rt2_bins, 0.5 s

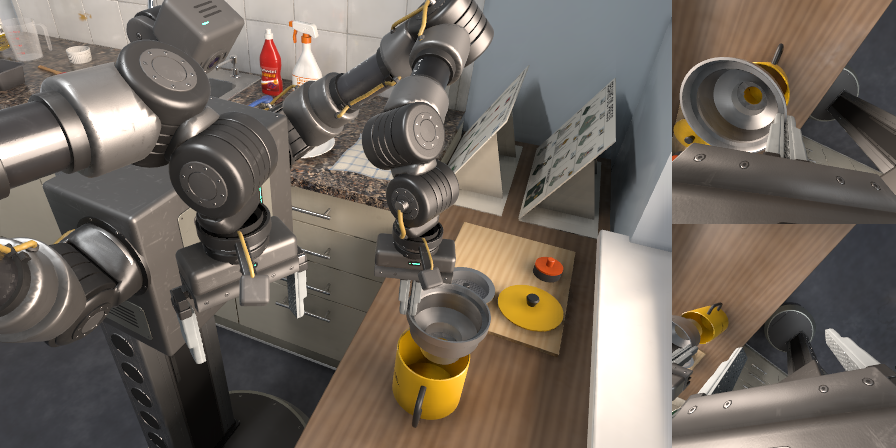R 326 -205 1198, 0 0 -100, -47 -88 0, 110. L 429 47 1057, 1 0 -100, -94 -35 -1, 3. Base. Camera 592 -495 1629, -38 70 -60, 88 48 1

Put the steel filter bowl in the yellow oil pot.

0 128 128 128 128 128 128 0 119 124 98 128 128 128 255 128 128 128
